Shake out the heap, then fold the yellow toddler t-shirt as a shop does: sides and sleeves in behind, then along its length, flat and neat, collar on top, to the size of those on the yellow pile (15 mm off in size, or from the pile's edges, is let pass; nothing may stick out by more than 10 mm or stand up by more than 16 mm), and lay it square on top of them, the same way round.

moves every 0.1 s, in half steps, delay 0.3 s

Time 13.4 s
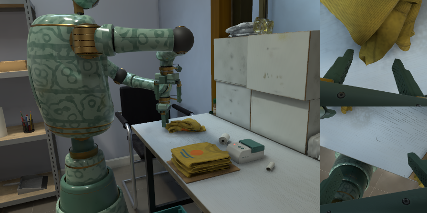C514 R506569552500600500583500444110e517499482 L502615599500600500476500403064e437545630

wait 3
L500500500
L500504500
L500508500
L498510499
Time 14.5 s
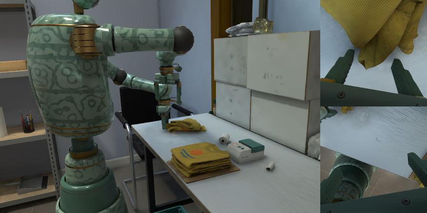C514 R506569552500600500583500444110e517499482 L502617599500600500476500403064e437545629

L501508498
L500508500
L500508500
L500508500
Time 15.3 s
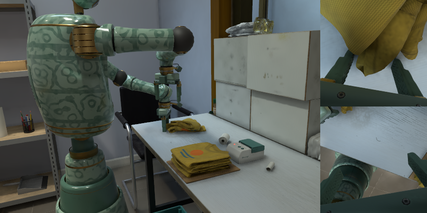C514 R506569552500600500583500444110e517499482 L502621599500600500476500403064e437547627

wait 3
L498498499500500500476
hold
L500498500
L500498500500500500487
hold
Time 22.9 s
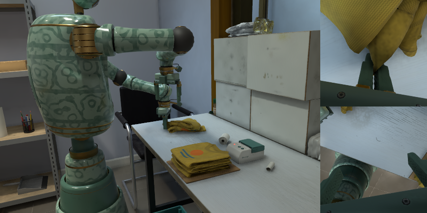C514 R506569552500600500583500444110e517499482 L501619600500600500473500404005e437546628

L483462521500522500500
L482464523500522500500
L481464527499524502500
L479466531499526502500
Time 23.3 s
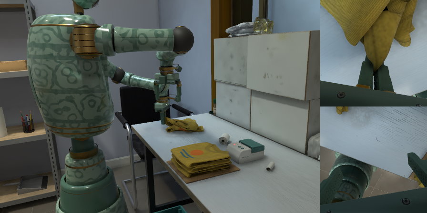C514 R506569552500600500583500444110e517499482 L499613603501600500462500407005e434543634

L480466535500528500500
L481468538500528500500
L484474530500522500500
L489482522500514500500
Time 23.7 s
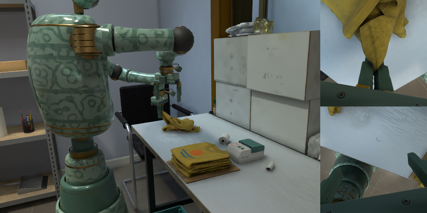C514 R506569552500600500583500444110e517499482 L495604609501600500444500417005e429539641

L494492510499508502500
hold
L500500500502500501500
hold
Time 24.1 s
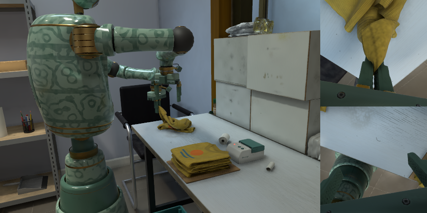C514 R506569552500600500583500444110e517499482 L492599615501600500432500427005e425535646

hold
L498498499
hold
R498500499500500500497
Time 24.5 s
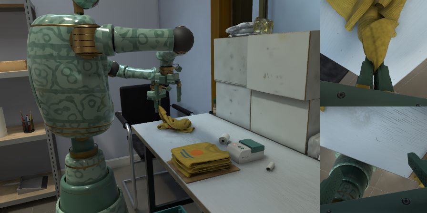C514 R506569552500600500583500444110e517499482 L492599616500600500430500428005e425535646

R499498497502498501500 L501492498
R500498494504494500496 L501482496501500498500
R502498490506492500500 L502470494501502496500
R501498486508488501500 L503460493502502494500
R502498484513484501500 L505448491503504493500
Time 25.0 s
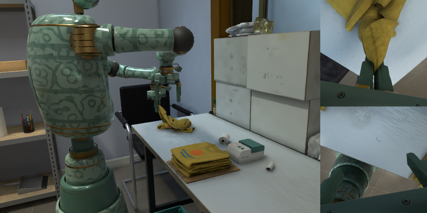C514 R506569552500600501584501445103e517499481 L492598616500600500431500428005e425535646

R503500482514482501495 L506440490503504493500
R504498478516480502500 L507430488503504493500
R502498477516478502497 L508428486504504491500
R502498477516478502500 L508424484504504491500
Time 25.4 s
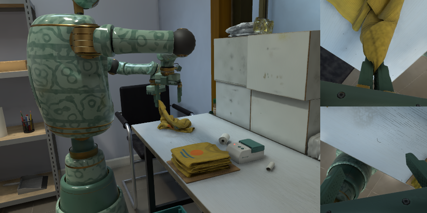C514 R506569549499600508589505454098e518501475 L493588614505600502429505430005e425531648

R502498477516478502497 L508422484504504491500
R504496480519478501500 L508422486505504491500
R504498480519478501497 L508422486505504491500
R503498482516478502500 L508426484503504493500
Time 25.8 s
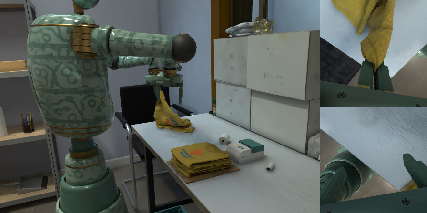C514 R507568544495598520595511470092e517506463 L494572611512599504428512432005e428524650

R501498486514480501500 L508428484503504493500
R502498488513482499500 L508428484506506490500
R504498489517484496495 L510424485507506488500e520464497
R505496487519484495500 L512420481508506486500
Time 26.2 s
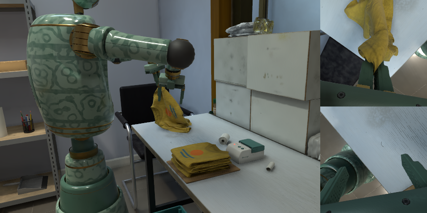C514 R508568540489594531598516488089e514510452 L496556608519598507427519435005e431516652

R503498486519484497500 L512414479508506486500
R504496489519482497500 L513408477508506486500
R504496491519482495495 L513408477510508485500
R504496489519482495500 L513408477510508485500
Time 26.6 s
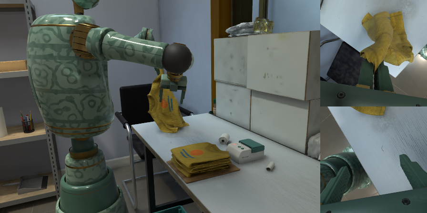C514 R508568538486590541599514503084e510513444 L498539604528595511426529439005e436507651

R502498488519482495500 L514408475508506486500e522442483
R504498491517482494500 L513410477508506486500e521446478
R503496493517484496495 L512416479508506486500
R503496493516486498500 L512424481507506488500
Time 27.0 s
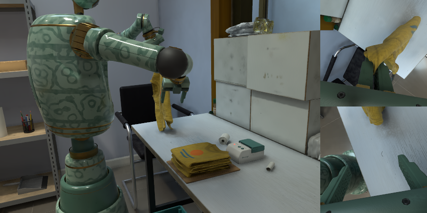C514 R509567535483584551598509518079e506515437 L501519599539591516427541445005e441493649

R501498492514488497500 L509430482507506488500
R500498494512490496500 L508440484506504490500
R502498494510492497495 L507452488505504493500
R501498496507494498500 L504468491502502494500
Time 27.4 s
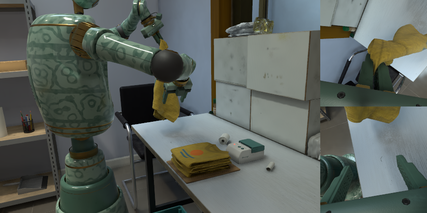C514 R510567534478578559595504530074e503517432 L504502595549585519429551451005e444482645

R501500498503496499500 L502480494501502496500
hold
hold
hold
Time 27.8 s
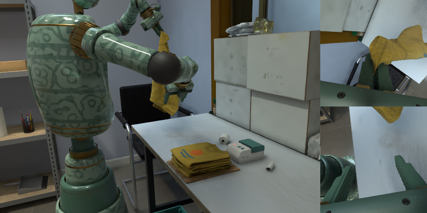C514 R510567533476574563593500536069e501518429 L505493592553582520431556454005e445474642

hold
hold
hold
hold
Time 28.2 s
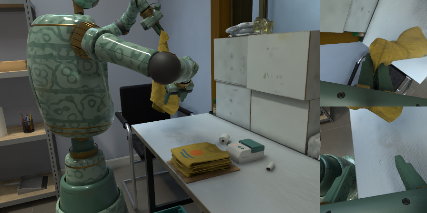C514 R511567533476574562593500536069e501518430 L505492592554582520431556455005e445474642

hold
hold
hold
hold
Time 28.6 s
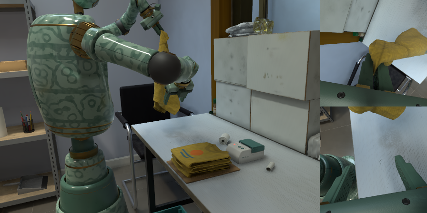C514 R510567533476574562593500536069e501518430 L505492592554582520431556455005e445474642

hold
hold
hold
hold
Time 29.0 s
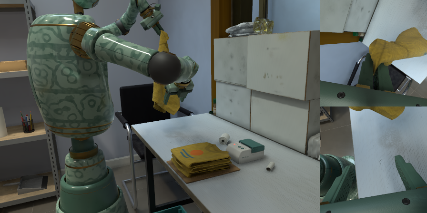C514 R510567533476574562593500536069e501518430 L505492592554582520431556455005e445474642

hold
hold
hold
hold
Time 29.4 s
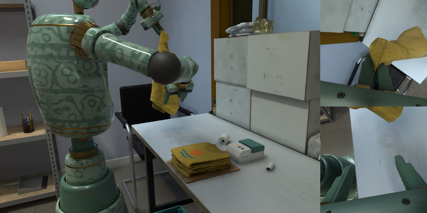C514 R510567533476574562593500536069e501518430 L505492592554582520431556455005e445474642

hold
hold
hold
hold
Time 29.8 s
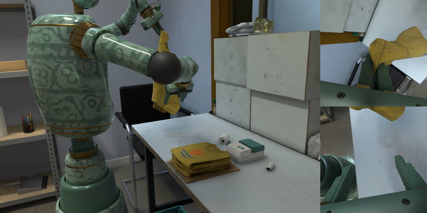C514 R510567533476574562593500536069e501518430 L505492592554582520431556455005e445474642

hold
hold
hold
hold
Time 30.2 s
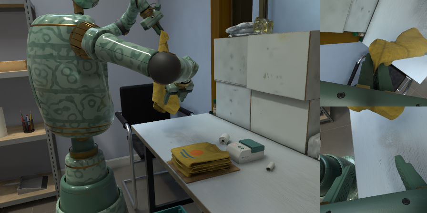C514 R510567533476574562593500536069e501518430 L505492592554582520431556455005e445474642

hold
hold
hold
hold
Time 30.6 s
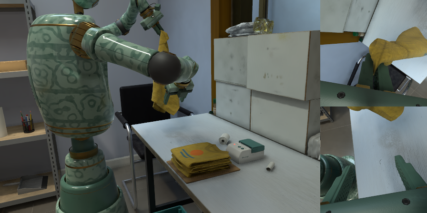C514 R510567533476574562593500536069e501518430 L505492592554582520431556455005e445474642

R497496501 L498498499500502500500
R499494502 L500498500500504500500
R500492504502500501500 L500498500500510500500
R502488507 L500498500500516500500e503530508
R502484507502500501500 L500500500500520500500
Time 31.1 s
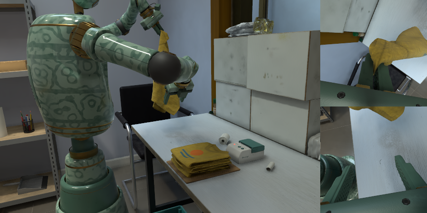C514 R510566533476574562593500536069e501518430 L505492592554582520431556455005e445474642

R503480510 L501500498500524500500
R504476512504500501500 L501500498501526498500
R504474512 L501500498501530498500
R504474512504498501500 L501498498500532500500
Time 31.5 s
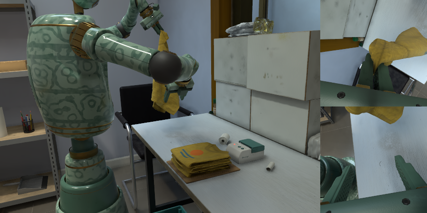C514 R511564534476574563593500536069e502517430 L506492592555582514426556463005e446479643

R506474513 L501498498500534500500
R505472515504500501500 L501500498500536500500
R505470515 L501500498500536500500
R505470515504500501500 L499500497500538500500e506542496
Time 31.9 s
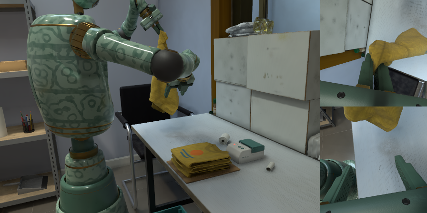C514 R512559537475572565593500536069e503516432 L506492592557582502420557480005e446487645

R505470515 L499500497500538500500
R505470515504500501500 L501500498500536500500
R505470515 L499498497500534500500
R504472512504500500500 L496498499500532500500
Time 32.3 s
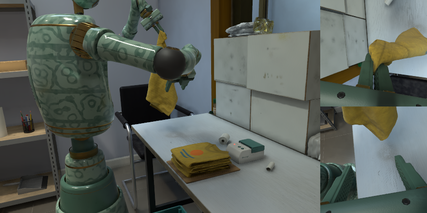C514 R513553540474570566593500536069e505515434 L506492591556582486418557503005e446495645

R504474512 L496500499500532500500
R504478512504500501500 L498500499500528500500
R505480510 L498498499500524500500
R503482508 L498498499502522501500
